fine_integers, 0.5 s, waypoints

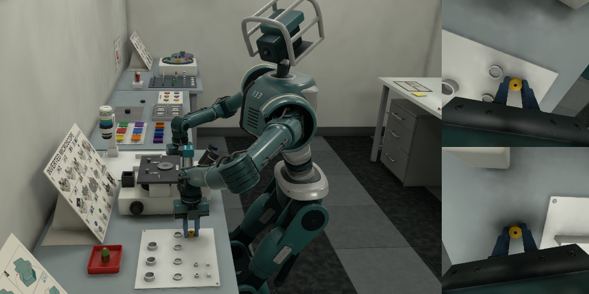R 382 -249 14, 1 0 -100, 96 27 1, 24. L 343 236 20, -1 0 -100, -99 -14 1, 24. Base. Camera 367 1456 847, -8 -92 -39, -100 8 3
38209,-24877,1374,18881,24988,39,2423,34285,23592,1980,23670,-20540,-81,2422,0,0,0

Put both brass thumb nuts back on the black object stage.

40055,-22834,12661,12293,28821,-1,1594,36631,21647,12643,28253,-13487,-158,1567,15,-2,0
